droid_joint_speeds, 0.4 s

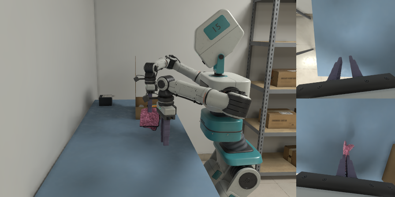R joints 117 31 -104 100 -67 87 64, 439 -121 163, 0 0 -100, 3 -100 0, 3. L joints 124 71 -109 113 -75 98 53, 387 345 158, 0 0 -100, 20 -98 0, 28. Torso joints 303. Base. Camera 487 1413 611, -2 -97 -24, -100 2 0

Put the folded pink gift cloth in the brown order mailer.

[0.11, 0.48, -0.09, 0.32, -0.04, 0.05, -0.16, 1.00, 0.00, 0.00, 0.00, 0.00, 0.00, 0.00, 0.00, 0.78, 0.001, 0.000, 0.000, 0.000]
